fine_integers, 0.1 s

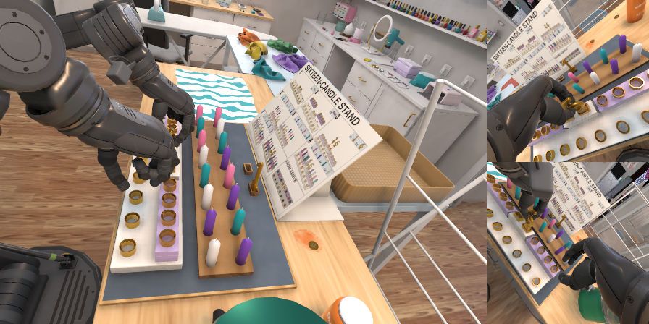R 448 -212 217, 0 0 -100, 91 42 0, 26, tips 15 26 125, 24 67 126, 6 67 125, -10 40 66, -21 39 60. L 493 -18 154, -2 -2 -100, -100 -3 2, 6, tips 15 -34 124, 24 -55 126, 7 -56 125, -10 -43 56, -22 -42 51. Base. Camera 492 -510 508, 26 74 -62, 96 -17 20
44780,-21157,21718,-16893,-26436,10,2587,1521,2615,12463,2357,6688,12581,587,6716,12517,-978,4046,6611,-2145,3919,5976,49253,-1845,15353,22366,-21649,58,628,1477,-3428,12408,2432,-5540,12589,685,-5574,12547,-1007,-4344,5618,-2190,-4195,5090,0,0,0

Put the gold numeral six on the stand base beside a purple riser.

44773,-21158,21720,-16890,-26435,9,2551,1517,2690,12414,2357,6603,12534,588,6678,12473,-981,4052,6638,-2153,3864,5950,49258,-1856,14516,22366,-21653,50,0,1598,-4551,12060,2285,-4911,12375,583,-4978,12246,-1038,-4283,5593,-2143,-4162,5136,-3,9,-6
